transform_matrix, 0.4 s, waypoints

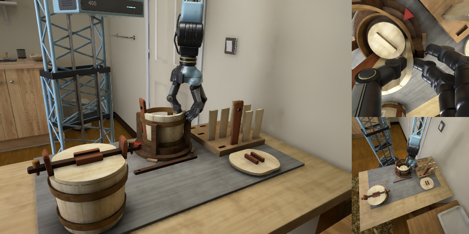R 600 25 178, -4 -1 -100, 95 32 -4, 7, tips 0 -17 176, 30 37 178, 0 13 177, -30 36 178. Base. Camera 1130 -682 471, -59 73 -34, 77 63 3
matrix: -0.316 0.948 -0.041 0.600 0.949 0.316 -0.010 0.025 0.004 -0.042 -0.999 0.178; gripper: 0.007; thumb: 0.000 -0.017 0.176; index: 0.030 0.037 0.178; middle: 0.000 0.013 0.177; ring: -0.030 0.036 0.178
base: 0.000 0.000 0.000

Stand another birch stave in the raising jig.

matrix: -0.315 0.948 -0.039 0.600 0.949 0.315 -0.008 0.024 0.004 -0.039 -0.999 0.177; gripper: 0.018; thumb: 0.000 -0.026 0.175; index: 0.030 0.037 0.179; middle: 0.000 0.018 0.176; ring: -0.030 0.037 0.178
